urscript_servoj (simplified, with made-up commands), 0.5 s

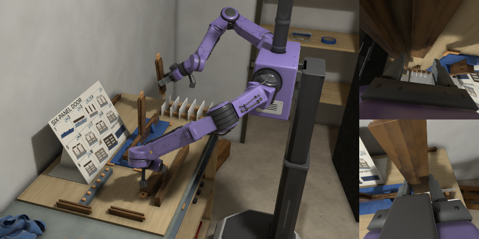R joints 115 21 58 110 -110 -82 126, 586 -48 1082, 81 -6 -58, 0 -99 11, 43. L joints 100 72 42 69 1 -91 -96, 447 447 922, -5 -70 -71, 100 -7 0, 64. Torso joints 831. Base. Camera -12 1736 1924, 24 -84 -49, -96 -29 3
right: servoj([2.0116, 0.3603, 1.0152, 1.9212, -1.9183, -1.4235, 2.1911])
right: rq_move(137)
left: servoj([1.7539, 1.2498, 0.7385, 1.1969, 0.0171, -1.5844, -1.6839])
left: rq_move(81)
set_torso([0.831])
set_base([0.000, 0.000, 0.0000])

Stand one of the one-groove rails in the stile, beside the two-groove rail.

right: servoj([1.8091, 0.1155, 0.9900, 1.7191, -2.1223, -1.4677, 2.4701])
right: rq_move(164)
left: servoj([1.7525, 1.2492, 0.7380, 1.1981, 0.0171, -1.5826, -1.6852])
set_torso([0.832])
set_base([0.000, 0.000, -0.0004])
